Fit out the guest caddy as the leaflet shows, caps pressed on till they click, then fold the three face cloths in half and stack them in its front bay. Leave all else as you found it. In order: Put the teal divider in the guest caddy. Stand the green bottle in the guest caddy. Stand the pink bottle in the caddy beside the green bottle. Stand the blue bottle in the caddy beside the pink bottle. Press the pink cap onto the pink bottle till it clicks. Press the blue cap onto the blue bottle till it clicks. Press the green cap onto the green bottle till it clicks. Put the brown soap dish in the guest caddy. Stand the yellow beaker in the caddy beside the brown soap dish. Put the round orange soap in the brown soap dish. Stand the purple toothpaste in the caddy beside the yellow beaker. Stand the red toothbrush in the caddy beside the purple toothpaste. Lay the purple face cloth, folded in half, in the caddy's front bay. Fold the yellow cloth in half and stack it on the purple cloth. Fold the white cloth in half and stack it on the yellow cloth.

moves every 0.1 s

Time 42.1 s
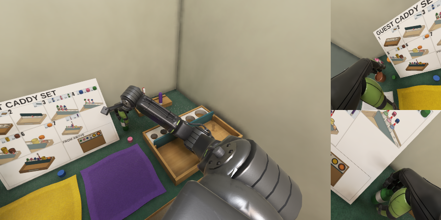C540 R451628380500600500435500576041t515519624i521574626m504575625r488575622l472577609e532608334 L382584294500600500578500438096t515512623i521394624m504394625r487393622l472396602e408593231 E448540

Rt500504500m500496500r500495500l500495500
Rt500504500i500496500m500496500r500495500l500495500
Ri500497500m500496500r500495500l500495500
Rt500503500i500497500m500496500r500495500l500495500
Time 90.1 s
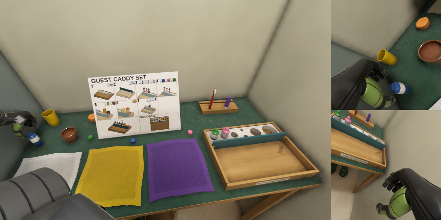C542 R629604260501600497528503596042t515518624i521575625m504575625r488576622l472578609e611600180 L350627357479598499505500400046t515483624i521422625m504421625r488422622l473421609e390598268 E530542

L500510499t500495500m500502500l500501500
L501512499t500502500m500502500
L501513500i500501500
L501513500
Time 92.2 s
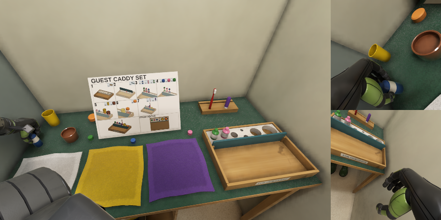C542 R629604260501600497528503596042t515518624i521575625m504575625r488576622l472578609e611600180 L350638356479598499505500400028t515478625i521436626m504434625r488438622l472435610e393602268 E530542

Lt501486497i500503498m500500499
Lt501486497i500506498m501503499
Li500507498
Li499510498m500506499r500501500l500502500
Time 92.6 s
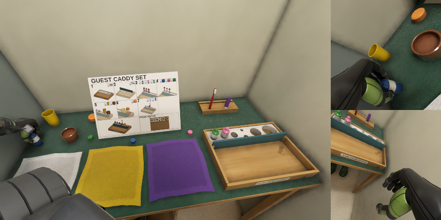C542 R629604260501600497528503596042t515518624i521575625m504575625r488576622l472578609e611600180 L350638356479598499505500400025t515474624i521434625m504433625r488439622l472437609e393602268 E530542

hold
Li499509498
hold
Le503503503
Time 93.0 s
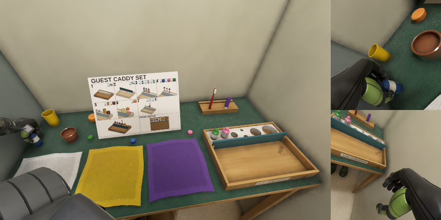C542 R629604260501600497528503596042t515518624i521575625m504575625r488576622l472578609e611600180 L350638356479598499505500400025t515474624i521435626m504434626r488440622l472439609e393602268 E530542

Le509510508
Le514515513
Le516516516
Le517515517
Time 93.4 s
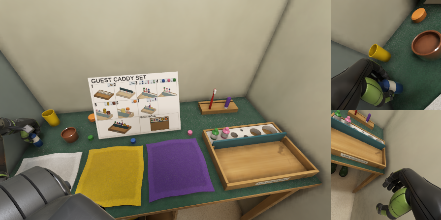C542 R629605260501600497528503596042t515518624i521575625m504575625r488576622l472578609e611600180 L350638356479598499505500400025t515474624i521435626m503434626r488440622l472439609e398607272 E530542

Le517513518
Le515510517
L500500499
hold
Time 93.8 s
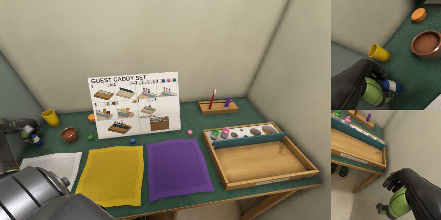C542 R629605260501600497528503596042t515518624i521575625m504575625r488576622l472578609e611600180 L350638356479598499505500400025t515474624i521435626m503434626r488440622l472439609e404612278 E530542

hold
hold
L501495500
L501489500
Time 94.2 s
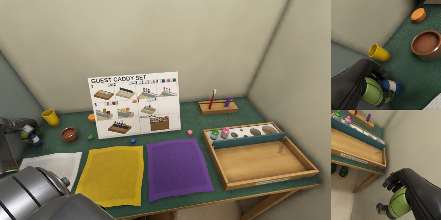C542 R629605260501600497528503596042t515518624i521575625m504575625r488576622l472578609e611600180 L350637356479598499505500400025t515474624i521435626m503434626r488440622l472439609e404612278 E530542

L500479501
L501472501
L502469500
L504469500
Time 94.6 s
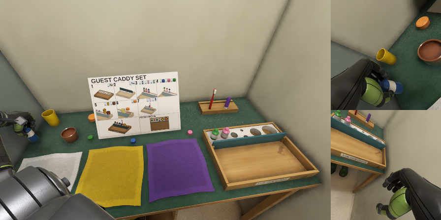C542 R629605260501600497528503596042t515518624i521575625m504575625r488576622l472578609e611600180 L350626356479598499505500400025t515474624i521435626m503434626r488440622l472439609e401609279 E530542

L513472501
L524475503
L536482504
L544487504e511510503
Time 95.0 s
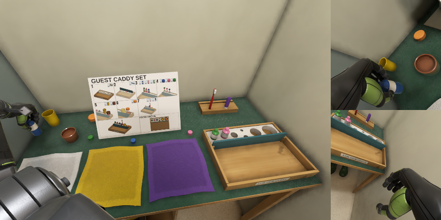C542 R629605260501600497528503596042t515518624i521575625m504575625r488576622l472578609e611600180 L362617358479598499505500400025t515474624i521435626m503434626r488440622l472439609e401609280 E530542

L548490505
L549490505
L549491505499501500500
L549492505
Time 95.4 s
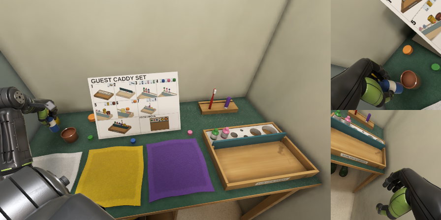C542 R629605260501600497528503596042t515518624i521575625m504575625r488576622l472578609e611600180 L383613360478598499505500400025t515474624i521435626m503434626r488440622l472439609e406613281 E530542

L550494506500502499500
L550495506500503499500
L551497506500504499500
L551498506500504500500
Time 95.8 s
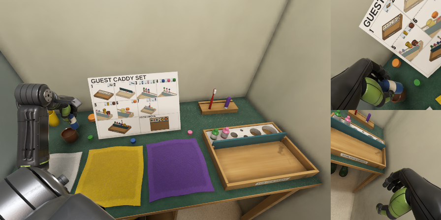C542 R629605260501600497528503596042t515518624i521575625m504575625r488576622l472578609e611600180 L405612362479598500500500400025t515474624i521435626m503434626r488440622l472439609e410615284 E530542

L551498506500504500500
L551498506499504499500
L550498506500504499500
L550498507500504500500
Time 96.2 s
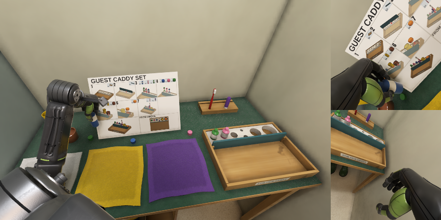C542 R629605260501600497528503596042t515518624i521575625m504575625r488576622l472578609e611600180 L426611365479598501494500400025t515474624i521435626m503434626r488440622l472439609e414616290 E530542

L551499506500504500500
L551498506500504499500
L551498506500504499500
L550498506500504500500
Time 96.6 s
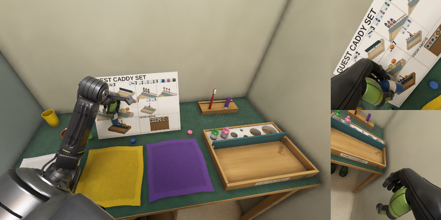C542 R629605260501600497528503596042t515518624i521575625m504575625r488576622l472578609e611600180 L446611367479598502489500401025t515474624i521435626m503434626r488440622l472439609e421615299 E530542

L550499506500504500500
L550499506500504499500
L551498506500504499500
L550498506500504499500
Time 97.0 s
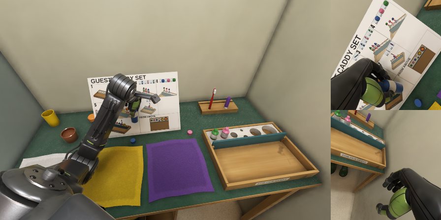C542 R629605260501600496528503596042t515518624i521575625m504575625r488576622l472578609e610600179 L471611370479598503483499402025t515474624i521435626m503434626r488440622l472439609e433614308 E530542

L550498506500504499500
L550499506500504500500
L550498506500504500500
L550498505500504499500
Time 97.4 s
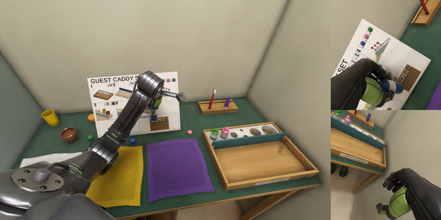C542 R629605260501600496528503596042t515518624i521575625m504575625r488576622l472578609e610600179 L493610373479598504477499403025t515474624i521435626m503434626r488440622l472439609e448612315 E530542

L550498505501504499500
L550498506501504499500
L550498506500504499500
L550498506500504500500
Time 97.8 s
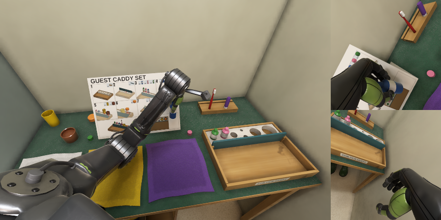C542 R629605260501600497528503596042t515518624i521575625m504575625r488576622l472578609e610600179 L515610376480598505471499404025t515474624i521435626m503434626r488440622l472439609e463608319 E530542

L550498504500504500500
L549498503501504499500e527482508
L547498500501504499500e518477513
L544498498501504499500e514474515
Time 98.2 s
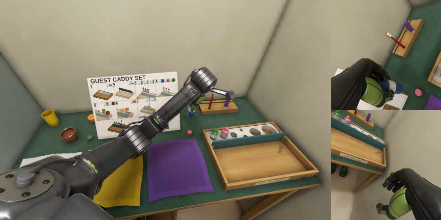C542 R628605260501600497528503596042t515518624i521575625m504575625r488576622l472578609e610600179 L536609377480598507466499406025t515474624i521435626m503434626r488440622l472439609e476600323 E530542

L541499494500505499500e514476512
L539499492500506499500e518481505
L537499489500506499500
L537499487500506499500
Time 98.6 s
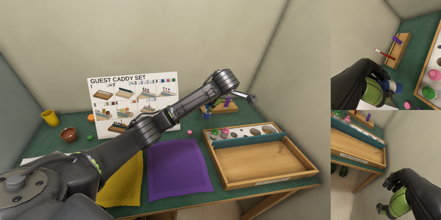C542 R628605260501600497528503596042t515518624i521575625m504575625r488576622l472578609e610600179 L554609373481598508458499409025t515474624i521435626m503434626r488440622l472439609e484592325 E530542

L536499486500506499500
L536499486500506499500
L536499486500506499500e525486493
L536499486500506499500e522481496
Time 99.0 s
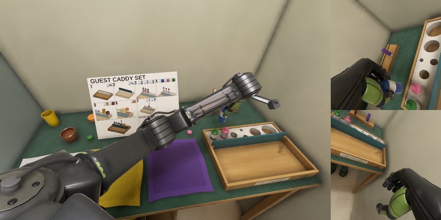C542 R628605260501600497528503596042t515518624i521575625m504575625r488576622l472578609e610600179 L570609367482598510450499413025t515474624i521435626m503434626r488440622l472439609e495587322 E530542

L536499486500506499500e521477497
L534499486500506499500e521476496
L527502489500505499500e517481495
L519507492500504499500e512487495
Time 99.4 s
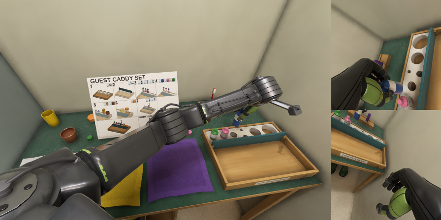C542 R628605260501600497528503596042t515518624i521575625m504575625r488576622l472578609e610600180 L583611362483598511443499418025t515474624i521435626m503434626r488440622l472439609e503578320 E530542

L510512495e507494497
L504515498e502496500
L500517499e500499501
L499516500e499499501
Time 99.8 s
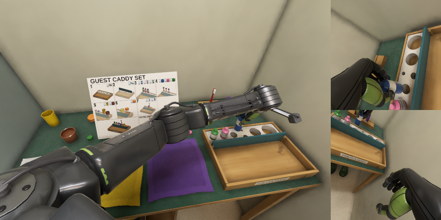C542 R628605260501600497528503596042t515518624i521575625m504575625r488576622l472578609e610600179 L586618361483598511442499418025t515474624i521435626m503434626r488440622l472439609e504576320 E530542

L498517500e499500501
L498515500
L498513499e501500500
L498510499e501498500
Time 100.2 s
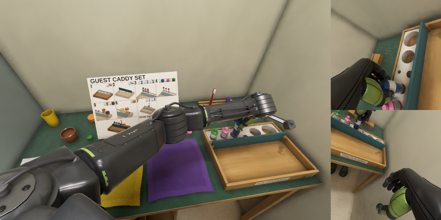C542 R628605260501600497528503596042t515518624i521575625m504575625r488576622l472578609e610600179 L586625361483598511442499418025t515474624i521435626m503434626r488440622l472439609e503577320 E530542

L498504500e501498500
hold
L499499499
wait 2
L498499499501500500500
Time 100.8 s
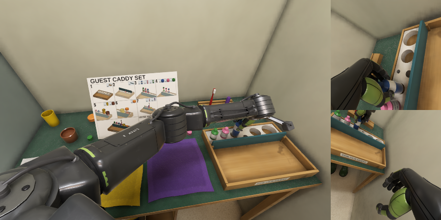C542 R628605260501600497528503596042t515518624i521575625m504575625r488576622l472578609e610600179 L586626361483598511442499418025t515474624i521435626m503434626r488440622l472439609e503576320 E530542

hold
hold
L498499500501500499500
L498500500e500496502
